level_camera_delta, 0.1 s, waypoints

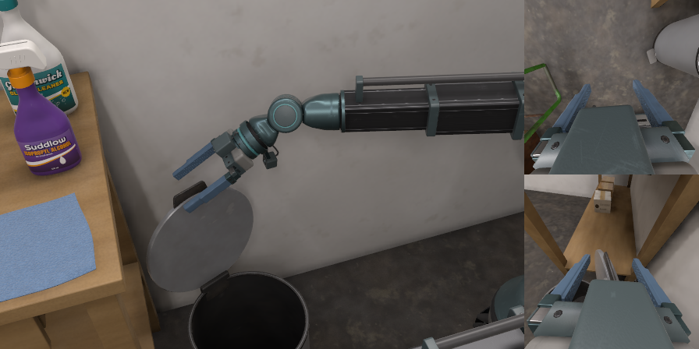R -211 893 864, -83 50 -27, -31 0 95, 80. L 21 1013 371, 0 100 0, -27 0 96, 80. Camera 1508, -5 71 71, 100 7 0

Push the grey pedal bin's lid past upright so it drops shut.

R501506498500500500500 L499501500500500500500
